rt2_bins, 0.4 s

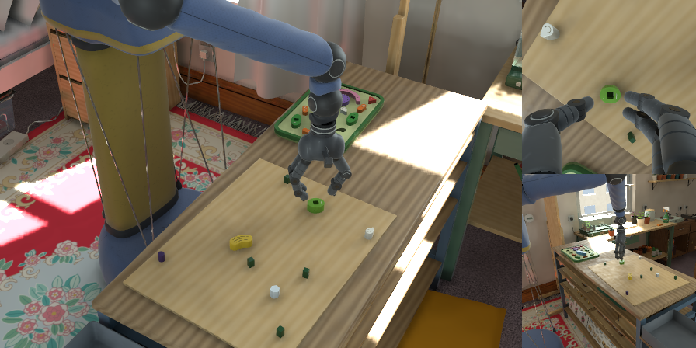R 770 -191 70, 0 0 -100, -74 -68 0, 50, tips 0 -37 176, 15 35 178, -15 35 178. Base. Camera 1455 -1329 1185, -47 62 -63, 79 61 1

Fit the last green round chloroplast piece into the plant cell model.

0 130 126 124 128 128 128 173 128 128 128 128 128 128 128 128 128 128 128 128
